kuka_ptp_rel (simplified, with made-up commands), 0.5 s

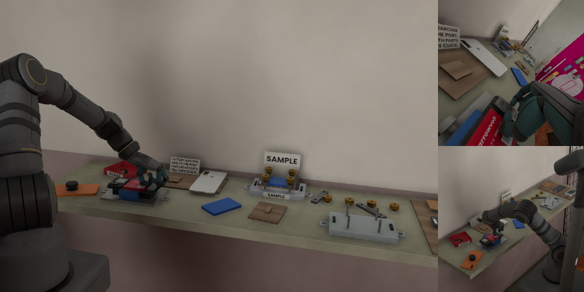R joints -41 37 -42 101 -22 52 113, 501 -64 32, 10 -6 -99, -3 -100 6, 8, tips 14 25 89, 15 54 91, 6 37 55. Torso joints 538. Base. Camera -526 -501 512, 93 23 -30, 24 -97 2

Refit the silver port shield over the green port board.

PTP_REL {A1 0.01, A2 -0.35, A3 -0.10, A4 -0.29, A5 -0.05, A6 0.48, A7 -0.33}
GRIP(14.3)
SET_thumb({thumb_x -0.9, thumb_y -4.7, thumb_z -0.2})
SET_index({index_x -0.7, index_y 4.7, index_z -0.2})
